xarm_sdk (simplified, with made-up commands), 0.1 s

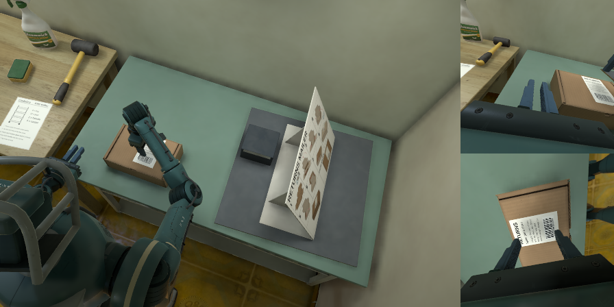R 487 9 148, 0 -1 -100, -100 1 0, 69. L 395 240 132, 97 -1 -25, -1 -100 -2, 14. Base. Camera 18 -396 1262, 43 9 -90, 29 -95 5
right.set_servo_cartesian([487.5, 9.0, 148.0, -179.9, -0.5, -90.7])
right.set_gripper_position(532)
left.set_servo_cartesian([394.5, 240.3, 132.5, -175.4, -75.2, -5.1])
left.set_gripper_position(108)
base.move(0.0, 0.0, 0.0)

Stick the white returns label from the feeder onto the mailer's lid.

right.set_servo_cartesian([473.8, -16.4, 177.0, -180.2, -0.5, -90.8])
left.set_servo_cartesian([394.8, 240.3, 132.4, -175.3, -75.3, -5.1])
